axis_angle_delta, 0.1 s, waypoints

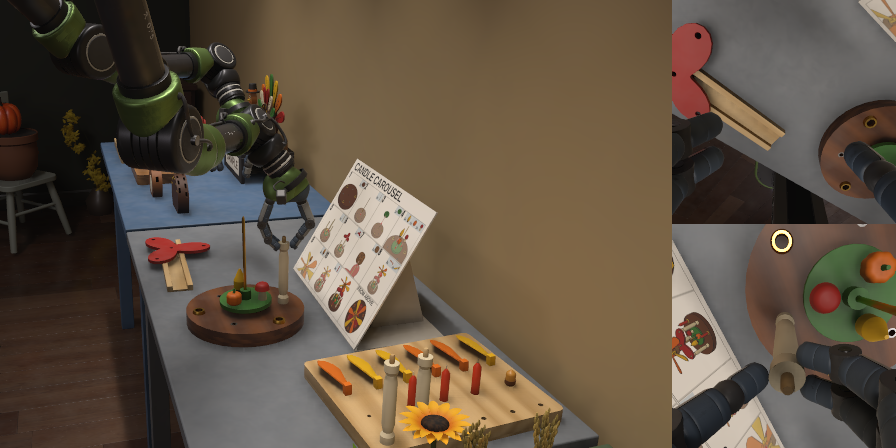R 572 -70 164, -1 0 -100, -68 74 1, 18, tips 0 -18 144, 12 16 145, -12 17 145. L 664 191 249, -13 -3 -99, 5 -100 3, 75, tips 0 47 145, 12 -46 147, -12 -45 147. Base. Camera -458 -1070 685, 72 61 -32, 65 -76 3

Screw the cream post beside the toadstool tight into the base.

right position: 0.2 0.1 0.0; rotation: 0.00 -0.01 1.00 33.0; gripper: 1.7; thumb: 0.0 0.0 0.0; index: 0.0 -0.1 0.1; middle: 0.0 -0.1 0.0
left position: 0.1 -0.1 -0.1; rotation: 0.99 0.13 -0.04 0.1; gripper: 7.6; thumb: 0.0 0.1 0.0; index: 0.0 0.0 0.0; middle: 0.0 0.1 0.0
base: 0.0 0.0 0.0
